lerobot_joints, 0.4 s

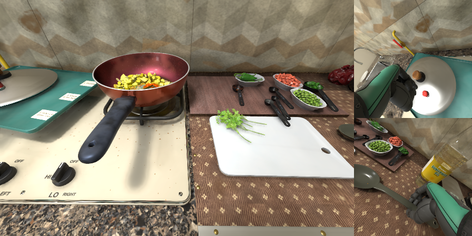R joints 122 90 -97 61 110 -69 -31, 493 -660 20, 0 12 -99, 100 1 0, 17, tips 15 29 125, 21 60 126, 4 61 125, -12 59 122, -27 57 109. L joints 108 55 -48 66 42 -103 36, 617 517 196, -2 0 -100, -71 -70 2, 0, tips 21 -44 81, 18 -48 124, 6 -44 74, -10 -40 66, -22 -38 60. Torso joints 128. Base. Head 0 24. Camera 218 0 303, 76 0 -65, 0 -100 0
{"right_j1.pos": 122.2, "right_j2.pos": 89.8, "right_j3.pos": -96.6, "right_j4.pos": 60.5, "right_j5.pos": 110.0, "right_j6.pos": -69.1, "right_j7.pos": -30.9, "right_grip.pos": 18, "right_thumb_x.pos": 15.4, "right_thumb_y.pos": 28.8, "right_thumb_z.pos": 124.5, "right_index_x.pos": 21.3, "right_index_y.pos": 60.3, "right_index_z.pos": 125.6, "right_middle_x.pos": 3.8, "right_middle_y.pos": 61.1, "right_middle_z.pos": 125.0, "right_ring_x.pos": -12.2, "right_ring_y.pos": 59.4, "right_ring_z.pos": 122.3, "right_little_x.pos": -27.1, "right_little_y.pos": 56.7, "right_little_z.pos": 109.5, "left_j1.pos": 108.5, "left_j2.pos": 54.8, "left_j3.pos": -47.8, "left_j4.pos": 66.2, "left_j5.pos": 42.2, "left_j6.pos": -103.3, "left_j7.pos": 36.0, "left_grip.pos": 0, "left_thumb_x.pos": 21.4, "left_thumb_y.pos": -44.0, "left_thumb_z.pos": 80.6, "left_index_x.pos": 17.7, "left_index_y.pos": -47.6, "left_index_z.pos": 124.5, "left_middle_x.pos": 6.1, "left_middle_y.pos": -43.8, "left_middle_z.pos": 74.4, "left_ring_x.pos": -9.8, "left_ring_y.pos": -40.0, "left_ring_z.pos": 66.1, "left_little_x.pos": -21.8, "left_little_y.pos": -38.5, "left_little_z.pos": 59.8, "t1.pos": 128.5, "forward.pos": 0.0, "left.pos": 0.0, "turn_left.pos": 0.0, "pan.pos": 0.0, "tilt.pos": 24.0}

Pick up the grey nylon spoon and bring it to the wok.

{"right_j1.pos": 122.8, "right_j2.pos": 89.5, "right_j3.pos": -95.6, "right_j4.pos": 60.2, "right_j5.pos": 109.0, "right_j6.pos": -70.4, "right_j7.pos": -30.3, "right_grip.pos": 2, "right_thumb_x.pos": 16.2, "right_thumb_y.pos": 41.7, "right_thumb_z.pos": 121.3, "right_index_x.pos": 20.7, "right_index_y.pos": 53.6, "right_index_z.pos": 123.6, "right_middle_x.pos": 3.8, "right_middle_y.pos": 59.8, "right_middle_z.pos": 124.5, "right_ring_x.pos": -12.1, "right_ring_y.pos": 55.7, "right_ring_z.pos": 121.6, "right_little_x.pos": -27.0, "right_little_y.pos": 56.7, "right_little_z.pos": 109.5, "left_j1.pos": 108.5, "left_j2.pos": 54.8, "left_j3.pos": -47.8, "left_j4.pos": 66.2, "left_j5.pos": 42.2, "left_j6.pos": -103.3, "left_j7.pos": 36.0, "left_grip.pos": 0, "left_thumb_x.pos": 21.9, "left_thumb_y.pos": -44.6, "left_thumb_z.pos": 80.9, "left_index_x.pos": 17.1, "left_index_y.pos": -47.2, "left_index_z.pos": 123.9, "left_middle_x.pos": 6.1, "left_middle_y.pos": -43.8, "left_middle_z.pos": 74.3, "left_ring_x.pos": -9.8, "left_ring_y.pos": -40.0, "left_ring_z.pos": 66.0, "left_little_x.pos": -21.8, "left_little_y.pos": -38.5, "left_little_z.pos": 59.7, "t1.pos": 128.5, "forward.pos": 0.0, "left.pos": 0.0, "turn_left.pos": 0.0, "pan.pos": 0.0, "tilt.pos": 24.0}
